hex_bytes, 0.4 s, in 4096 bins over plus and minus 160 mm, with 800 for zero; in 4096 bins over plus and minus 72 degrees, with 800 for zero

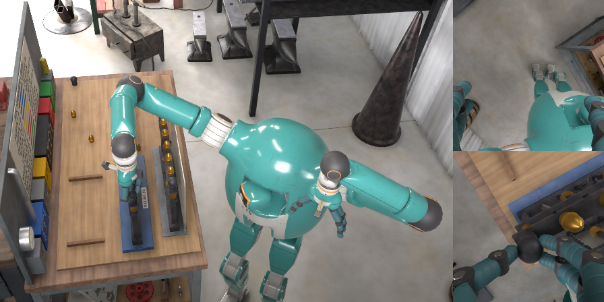R -228 1298 998, 1 100 5, 25 -5 97, 22, tips 0 -19 144, 12 20 146, -12 19 146. L 322 1170 829, 0 100 0, -89 0 45, 126, tips 0 75 145, 12 -74 147, -12 -74 147. Base. Camera 2446, 4 73 68, 100 -6 0

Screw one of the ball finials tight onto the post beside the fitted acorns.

81680F80180C7B8D40F378007E181780080B80D80080B80D800800800800800800000800800800800800800800800800800800800
